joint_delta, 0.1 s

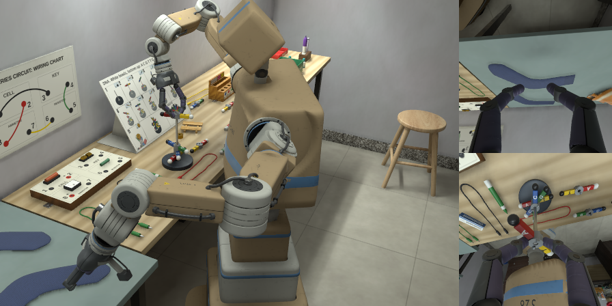R joints 144 52 -126 120 -72 49 -64, 275 -286 203, -26 28 -93, -76 -65 2, 18, tips 0 -17 145, 0 17 146. L joints 126 74 -119 91 -62 16 -10, 467 465 151, 44 -27 -86, 52 85 0, 38, tips 0 27 145, 0 -27 146. Torso joints 420. Base. Camera 228 1270 910, -8 -87 -49, -100 8 3

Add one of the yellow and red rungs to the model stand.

R445515492519533438509485t500522490i500468484 L500500500500500500500501t500501500i500499500 B500500500
